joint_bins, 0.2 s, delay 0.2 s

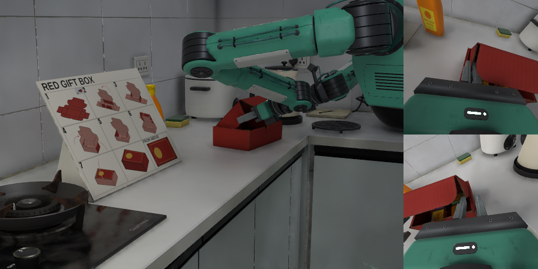R joints 69 39 -106 134 -7 -93 107, 521 -122 110, 91 2 -41, -2 -100 -9, 22. L joints 81 24 -118 125 6 -102 124, 539 83 97, 90 10 -41, 15 -99 8, 2. Torso joints 624. Base. Camera -484 1497 400, 63 -75 -20, -77 -64 0

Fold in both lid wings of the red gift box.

145 142 144 121 187 171 111 52 128 128 128 128 128 128 128 0 128 128 128 128
